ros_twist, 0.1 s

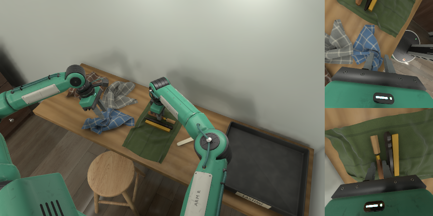R 688 92 25, 0 -1 -100, -100 -2 0, 21. L 528 299 121, 1 -35 -94, -94 -33 11, 31. Base. Camera 133 -191 927, 53 26 -80, 44 -90 0

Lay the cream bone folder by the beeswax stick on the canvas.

right_twist: {linear: {x: -0.006, y: -0.004, z: 0.080}, angular: {x: 0.00, y: 0.00, z: 0.00}}
right_gripper: {position: 0.021}
left_twist: {linear: {x: 0.000, y: 0.000, z: 0.000}, angular: {x: 0.00, y: 0.00, z: 0.00}}
left_gripper: {position: 0.031}
cmd_vel: {linear: {x: 0.000, y: 0.000}, angular: {z: 0.00}}
